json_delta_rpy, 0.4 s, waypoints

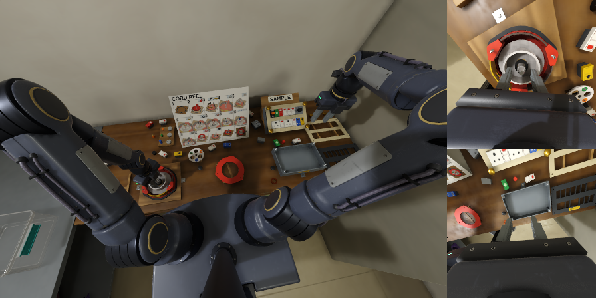R 381 -469 1117, 0 0 -100, -17 -98 0, 40. L 325 278 877, 0 0 -100, 87 -50 0, 41. Base. Camera 39 -11 1588, 49 -8 -87, -16 -99 0

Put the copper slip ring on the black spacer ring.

{"right": {"position": {"x": -0.1, "y": -0.6, "z": -0.2}}, "left": {"position": {"x": -7.1, "y": -50.9, "z": 32.2}, "rotation": {"roll": -0.1, "pitch": 0.2, "yaw": -0.1}}}
